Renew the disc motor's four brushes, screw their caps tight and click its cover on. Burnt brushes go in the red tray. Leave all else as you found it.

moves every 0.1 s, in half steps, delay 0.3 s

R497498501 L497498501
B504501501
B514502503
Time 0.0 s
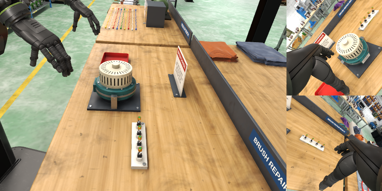C534 R445568369500600500598500478081t513490603i518589604m503590605r489590602l476588586e359529331 L442578471500600500402500522081t513510603i518411604m503410605r489410602l476412586e392531548

B528504505
B539506506
L512506498 B545508507
B544508508
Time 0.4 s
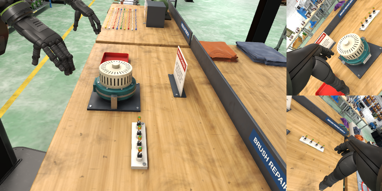C534 R448567370500600500598500479081t513490603i518589604m503590605r489590602l476588586e362529331 L444577472500600500402500521081t513510603i518411604m503410605r489410602l476412586e394531548

B537506507
B526504505
B512502502
hold
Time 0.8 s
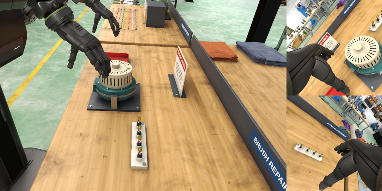C534 R468569371499600500598501481081t513490603i518589604m503590605r489590602l476588586e382529331 L463579473499600500402499519081t513510603i518411604m503410605r489410602l476412586e410531548

hold
hold
hold
hold
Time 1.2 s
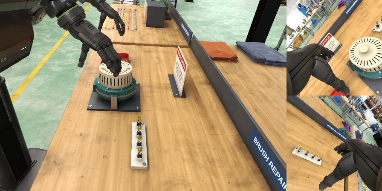C534 R474567372500600500598500481081t513490603i518589604m503590605r489590602l476588586e389529331 L467578474500600500402500519081t513510603i518411604m503410605r489410602l476412586e415531549

hold
hold
hold
R496498500
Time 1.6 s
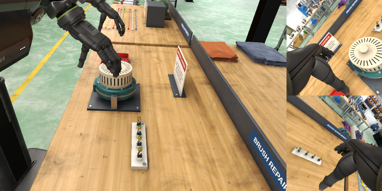C534 R475568372499600500598501481081t513490603i518589604m503590605r489590602l476588586e390529331 L468578474499600500402499519081t513510603i518411604m503410605r489410602l476412586e416531549

Ri498500500m500490501r500495501l500499500 L500500500
Ri497500500m500463490r500472498l501485506
Ri496500500m501451469r501448478l504459500
Ri497500500m502463462r502454460l506448479
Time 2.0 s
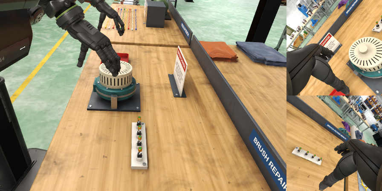C534 R474568372500600500598500481081t513490603i518589604m503590605r489590602l476588586e390529331 L468578474500600500402500519081t513510603i518411604m503410605r489410602l476412586e415531549

Rm501484471r501475459l504464462 L496498500
Rr501494475l501487466
Rm500498494l500500484
Rm500500496r500500496l500500495
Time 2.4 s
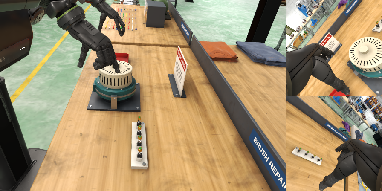C534 R474568372500600500598500481062t513490603i513589604m505539572r491536573l482537577e390529331 L468578474500600500402500519081t513510603i518411604m503410605r489410602l476412586e416531549

Rl501500497
Rl501500498 Lr500506501l500501500
Li501500500m501500500r500528499l501515506
Li502500500m502500500r501552479l504541500
Lr502547457l506552479
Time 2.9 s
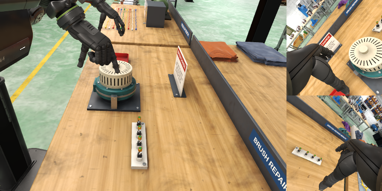C534 R474568372500600500598500481061t513489603i513589604m505537563r492534556l482533551e390529331 L468578474500600500402500519081t513510603i518411604m503410605r489410602l476412586e416531549

Lr500526460l504536462
Lr500504477l501513466
Lr501500491
hold
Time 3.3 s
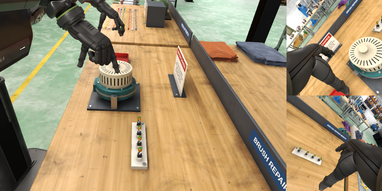C534 R474568372500600500598500481061t513489603i513589604m505537562r492534555l482533550e390529331 L468578474500600500402500519081t513510603i519411604m505410605r491462582l481454585e416531549

R498502510500498500500t500505501i500496501 L501500507500504500500t500495501i500508501m500505500r501500497l501500498
R498506530500494500500t500510501i500490501 L511502520500510500500t500490501i500513501m500511500
R501512561500488500500t500512501i500488501 L526506541500522500500t500488501i500514501m500512500
R502518598500480500500t500513500i500487500 L546512567500534500500t500487500i500511500m500512500e484576548
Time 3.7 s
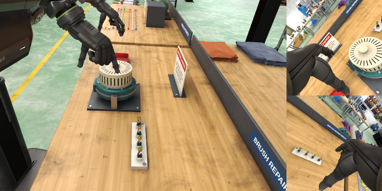C534 R474568372500600500598500481061t513489603i513589604m505537562r492534555l482533550e390529331 L468578474500600500402500519081t513511603i520411604m505410605r491467557l481467552e416531549

R504522630500474500500t500509500i500493500e553484548 L561516588500544500500t500488500i500511500m500512500e478586552
R505526649500470500500t500515500i500485500m500500499r500500499l500500499e563482561 L572520604500552500500t500496500i500499500m500505500e479588545
R504530658500468500500t500502500i500498500m501500500r500501500l500500499e568484572 L573520606499554497500t501485499i500507499m500507499r500500499l500500499e483572534
R502532657501468498500t500511499i500489499r500501500e572490578 L564524596499552497500t500499500i500502500m500502500r499500500
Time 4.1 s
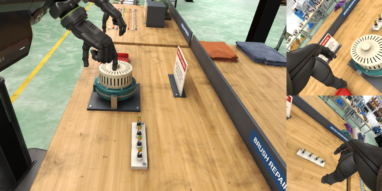C534 R474569378500600500599500485044t513500605i513577605m505537562r492534555l482533550e393528334 L471579477500600500403500526064t513500605i520425606m505422605r492466555l482467551e414537553

R502532657503468499500t500498500i500503500r500500501l500500501e571496584 L548530572502546496500t500497500i500504500m500504500
R502530657503466499500e571502590 L529534545502536496500t501480496i499510499m500512498r500500499l500500499
R504530658503466499500e569506598 L515532521501526498500t500499500i500501500m500501500r500500501l500500501
R504530656503466499500e566512601 Lm500498500l500500501
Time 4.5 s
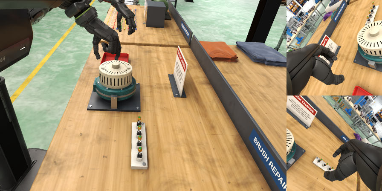C534 R476574405500600499600500505027t513512605i513566605m505537562r492534555l482533549e404525345 L484583496499600499417500556040t513486604i520434605m505432605r492466555l482467550e411550560

R503536644503468499500 Lm500495501r500500501
R500550619503470499500
R499562584501474498500
R500564548501478498500
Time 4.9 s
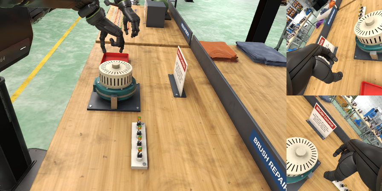C534 R476580432500600499597501523030t513510605i513568605m506537562r492534556l482533551e415526361 L488588502500600499428500569034t513482604i519436605m505436605r491467556l482467550e411553560

R499552519501486498500
R498530504503492499500
hold
hold
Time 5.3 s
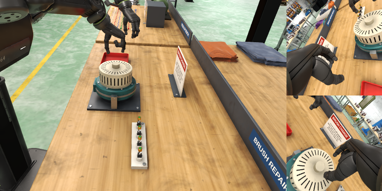C534 R477589448500600499592501538030t513510605i513569605m506537562r492534556l482533551e423531372 L488588502500600499428500570039t513486604i520435605m505434605r492467556l482467550e411553560

hold
hold
hold
R497498497 L495498496
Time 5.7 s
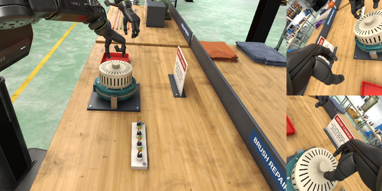C534 R477593449500600500591500542030t513510605i513569605m506537562r492534556l482533551e424533372 L488588502500600500428500570040t513486604i520435605m505434605r492467556l482467550e411553560

R495498496
hold
R495498496
hold
L496498498
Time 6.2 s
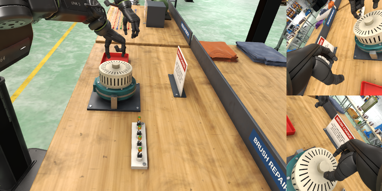C534 R477593449500600500591500542030t513510605i513569605m506537562r492534556l482533551e424533371 L488588502500600500428500570040t513486604i520435605m505434605r492467556l482467550e411553561

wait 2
R497512501
R497526501e507508509
R497542501e509514510
R496546500
R496542500
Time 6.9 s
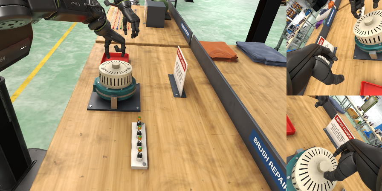C534 R477593449500600500591500542030t513510605i513569605m506537562r492534556l482533551e424533371 L488588502500600500428500569040t513486604i520435605m505434605r492467556l482467550e411553561

R496532498t500503500i500498500
R498518499t500505500i500495500
Rt500505500
Rt500505500i500495500
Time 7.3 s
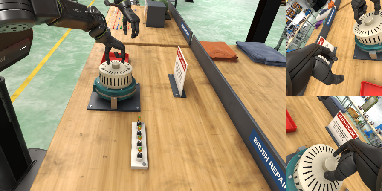C534 R476601449500600500591500542030t513510605i513569605m506537562r492534556l482533551e425536372 L488588502500600500428500569040t513486604i520435605m505434605r492467556l482467550e411553561

R497500497t500504500i500495500
Rt500504500i500495500
Rt500504500i500495500
Rt500505500i499500500
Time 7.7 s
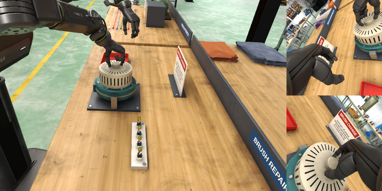C534 R477603449500600500591500542022t513515605i513564605m506537562r492534556l482533551e426537373 L488588502500600500428500570040t513486604i520435605m505434605r492467556l482467550e411553561

Rt500506499i500493499l500500499
Rt502522493i503477492m500500498r500500498l500500498
Rt504536484i506463482m500500497l501500498
R498496499t504540479i507460477r500500497l501500498
R496490498t504541478i507460477m500500497l501500498
R498482499t504540479r500500498
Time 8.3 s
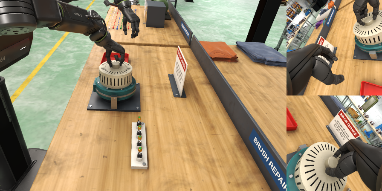C534 R476603449500600500591500542015t513520605i513559605m506537562r492534555l482533550e426537372 L488588502500600500428500569040t513486604i520435605m505434605r492467556l482467550e411553561

R499476497m500500497r500500498l500500498
R499470497r500500498
R496474498
R496466498m500500498r500500498l500501498
R496446498
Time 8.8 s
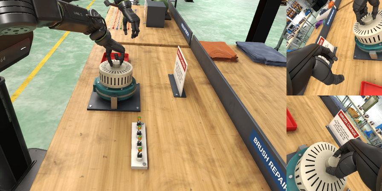C534 R477602449500600500591500541013t513522604i513559605m506537557r492534552l482533547e425536372 L488588502500600500428500570040t513486604i520435605m505434605r492467556l482467550e411553561

R496430498e487472501
R496428498t506538480m500500498r500501498l500501498e486470503
R496442498
R496462498
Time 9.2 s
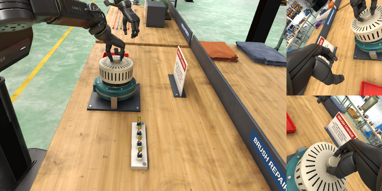C534 R477596449500600500591500541013t512523604i513560605m506537555r492534550l482534545e424534372 L488588502500600500428500569040t513486604i520435605m505434605r492467556l482467550e411553561

hold
Rm500501500r500501499
hold
hold
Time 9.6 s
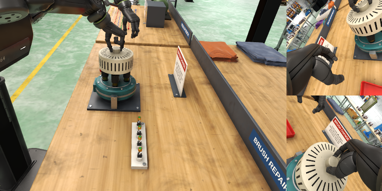C534 R476586449500600500591500542013t513523604i513560605m506537553r492534548l482535543e422530371 L487588502500600500428500569040t513486604i520435605m505434605r492467556l482467550e411553561

hold
hold
R494498478t505536482i507460480r499501500 L492500482500514500500
R491498455t505533485i506463483 L487502460500530500500
R485498416t504530487i505466485 L478506428501554498500
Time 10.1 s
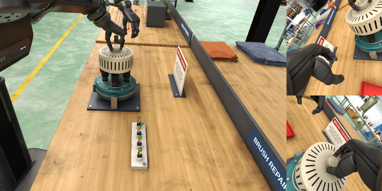C534 R476586449500600500591500542014t513523604i513560605m506538553r492535547l482535543e422530371 L488588502500600500428500569040t513486604i520435605m505434605r492467556l482467550e411553561

R481496386t503529488i506467486e461502408 L470508401501574498500
R477496363t502527489i505469487e446506391 L464512383500590500500
R473496352i505470488e435512386 L462512373500598500500
R473496348t502527490e427522385 L461514371499600502500
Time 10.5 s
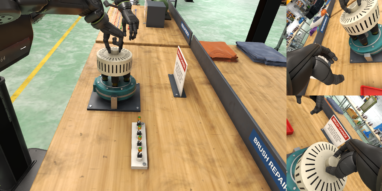C534 R475586441500600500591500541014t514522604i513560605m506538553r491536547l482535543e420530366 L486589495500600500443500582040t513486604i520435605m505434605r492467556l482467550e413552559

R471496347t502526490i505471489e421530389 L462514373497600501500
R471500347e416536395 L465524392497594501500
R473510348i505472489e415544404 L473534415498584499500
R472532354t501526490e418552416 L481542447498566499500
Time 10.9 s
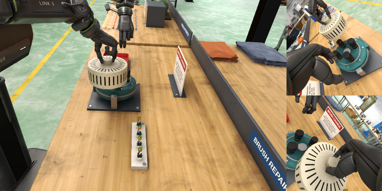C534 R472585417501600501591499542015t514521604i512559605m506538553r491536547l482535543e410532347 L480591475500600501494499600040t513486604i520435605m505434605r492467556l482467550e425548550

R476556366 L489540474498550499500
R480590392 L495530491
R483616421497500501500 L496514498500514500500
R490634452
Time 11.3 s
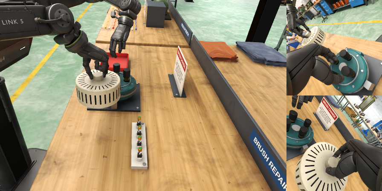C534 R468588392501600501591499542015t513521604i513559605m506538553r491536547l482535543e396538329 L476597461500600500540500592040t513486604i520435605m505434605r492467556l482467550e437549537

R492634477e509548493
R495614491 L498500504
R496590500
R497562501
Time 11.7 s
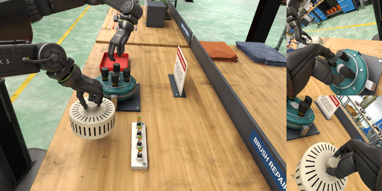C534 R466607379500600500591500542015t512521604i513559605m506538553r491536547l482535543e388550321 L476600460500600500548500588040t513486604i520435605m505434605r492467556l482467550e440551534

R497542503t502520494i503479493
R497522501t501507499i501493499
Rt500499500i500501500
Rt500499500
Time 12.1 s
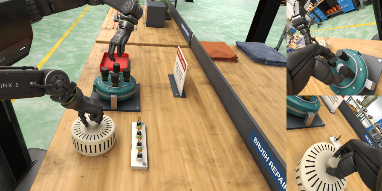C534 R466622378500600500591500542015t512521604i513559605m506538553r491536547l482535543e390555321 L476600460500600500548500588040t513486604i520435605m505434605r492467556l482467550e440551534

Rt500499500i500502500
R498496499t500498500i500502500
R498492499t500494500i500505500m500500501r500499501l500500501
Rt500490500i500509500m500499504
Rt500493500i500506500m500498506r500499505l500499503
Rm500499506r500499504l501498505
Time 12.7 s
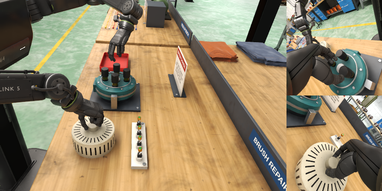C534 R466624379500600500591500542019t512518605i512562605m506538553r491536547l482535543e391557321 L476600461500600500548500588040t513486604i520435605m505434605r492467556l482467550e440551534

Rm499500505
Rt501500500r500500502l500500503
Rl500500501
Rm500500501r500500502l500500501
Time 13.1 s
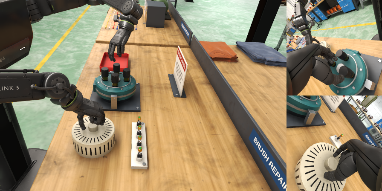C534 R466624378500600500591500542030t512510605i512569605m506536559r491534551l482534546e391557321 L476600460500600500548500588040t513486604i520435605m505434605r492467556l482467550e440551534

hold
R498498504r500500502l501500501
R498498506 L497498503
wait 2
Rr500499501
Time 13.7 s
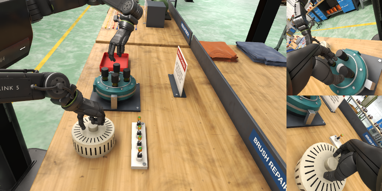C534 R466623378500600500591500542030t513510605i512569605m505537562r491534554l482533549e391556321 L476600460500600500548500588040t513486604i520435605m505434605r492467556l482467550e440551534

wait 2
R498480499 L498512499500508500500
R501460498 L498526499500514500500
R513440495 L498542499
R530434486500498500500 L498548499500508500500
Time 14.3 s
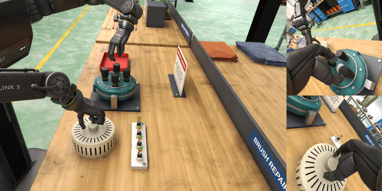C534 R466623379500600500591500542030t513510605i512569605m505537562r491533556l482533550e391556321 L476600461500600500548500588040t513486604i520435605m505434605r492467556l482467550e440551534

R562448472e524476516 L498546499
R590468455e547486528 L497536501t500497500i500503500m500503500
R615486444 L497522501t500494500i500505500m500505500
R626494438 Li500505500
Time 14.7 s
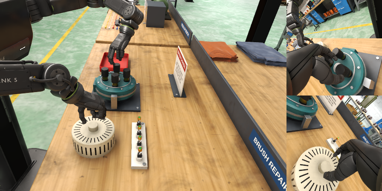C534 R468616378500600500591500542030t513510605i512569605m505537562r491533556l482533550e390554322 L476605461500600500553500585040t513486604i520435605m505434605r492467556l482467550e441554533

R628498438 Lt500495500i500505500m500505500
R620502442 Lt500496500i500505500m500505500
R597516454 Lt500501500i500506500m500505500
R569532466 Li500501500m500502500
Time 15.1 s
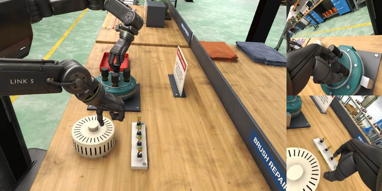C534 R485612370499600500590501543030t513510605i512569605m505537562r491533556l482533550e399553326 L476610461500600500554500584031t513482605i520439605m505438605r492467556l482467550e442556533

R539544479 Lt501485496i499507498m500506498r500500499l501500499
R517548490e520526519 Lt503470490i498513496m500511495r500500497l501500498
R503534497 Lt504462483i498518493m499517492e502496496
R498518499 Li498518493l501500498
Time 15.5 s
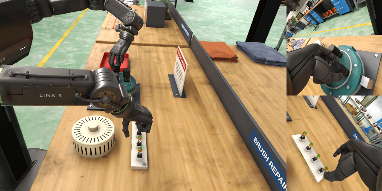C534 R503614362499600500590500543030t513510605i512569605m505537562r491533556l482533550e410559335 L476610460500600500554500584027t513482605i520443606m505442605r492467556l482467550e442556533

Lt503467485r500500498l501500498
Lt502474490i498514496m501513495r500500498
Lr500500498l500500498
L498498499r500500498l500500498
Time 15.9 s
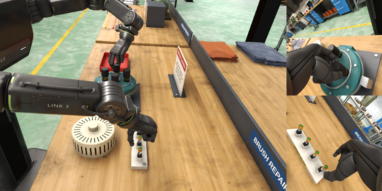C534 R505620360500600500591500542030t513510605i512569605m505537562r491533556l482533550e412562337 L476611461500600500554500584022t514478604i520444605m504443605r492467553l482467548e442556533

Lr500500498l500500498
L498498499500498500500
L498498499500494500500m499513495r500499498l500499498
L498498499500486500500
L498498499500474500500
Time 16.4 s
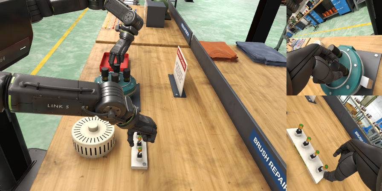C534 R505620360500600500591500542030t513510605i512569605m505537562r491533556l482533550e413562337 L476610461500600500554500584023t514478604i520444605m506443605r492467550l482467545e442555533

L496498498500462500500
L496498498500444500500r500499499l500499499
L498498499501426498500t504470488i497515495m499515494e469480537
L499498497501402498500t507467486i497516494m499517493
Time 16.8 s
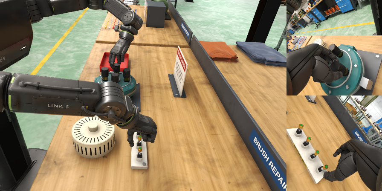C534 R505620360500600500591500542030t513510605i512569605m505537562r491533556l482533550e413562337 L476610461500600500548500588023t513478604i521444606m505443605r492466548l482466544e441555534

L501498498499384497500t510464483i497518493m499519491r499499499e457446534
L503498497499378497500t513464483m498520491
L501498498498380499500t514464483e472434504
L498498499498382499500r500499500e487468499
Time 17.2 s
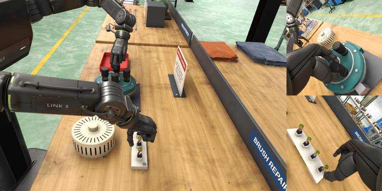C534 R505620360500600500591500542030t513510605i512569605m505537562r491533556l482533550e413562337 L476611461500600501512499599022t506478604i520446605m506442605r492465547l482465543e436553540

L498498499498378499500m500517492e504500495
L498498499496370498500
L498498499497362497500
L499496497498358495500e553476416
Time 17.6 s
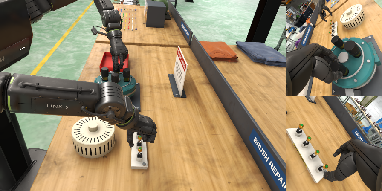C534 R505620360500600500591500542030t513510605i512569605m505537562r491533556l482533550e413562337 L476611460499600502446498584021t514478604i521445605m503444605r491464547l482465543e431543542

L499498497499356497500e553444379
L499498497501354498500e542412347
L499498497503354499500t504464483i496519492e523394321
L498498499504352500500e502398308
